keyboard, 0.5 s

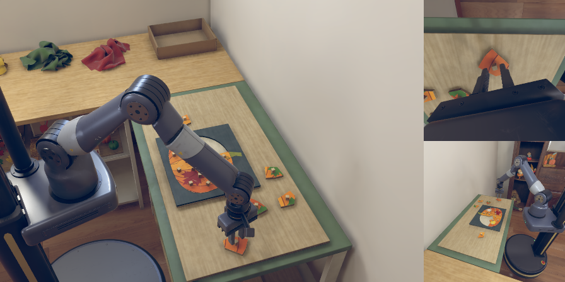R 70 1058 731, 0 100 0, -82 0 -57, 27. Base. Camera 1915, 0 67 74, 100 0 0

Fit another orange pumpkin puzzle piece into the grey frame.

> a1 f15
